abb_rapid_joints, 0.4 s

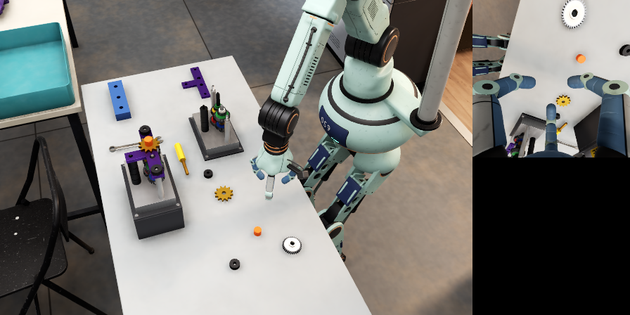R joints -23 24 110 -5 39 38, 410 178 121, 0 -1 -100, 98 -20 0, 56, tips 0 -35 137, 31 18 137, -31 18 137. Torso joints 275. Base. Camera 899 843 1147, -33 -58 -75, -87 49 1
MoveAbsJ [-22.9,24.2,110.0,-5.3,38.9,38.3], vmax, fine, tool0;
g_MoveTo 55.6;
Set_thumb [0.0,-35.3,136.6];
Set_index [31.3,18.1,137.1];
Set_middle [-31.2,17.9,137.1];
Set_torso [274.8];
Set_base [0.0,0.0,0.0];

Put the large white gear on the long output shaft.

MoveAbsJ [-31.4,33.7,101.1,-6.4,38.6,47.7], vmax, fine, tool0;
g_MoveTo 55.7;
Set_index [30.7,17.9,137.4];
Set_middle [-30.7,17.8,137.4];
Set_base [-0.1,0.0,0.0];
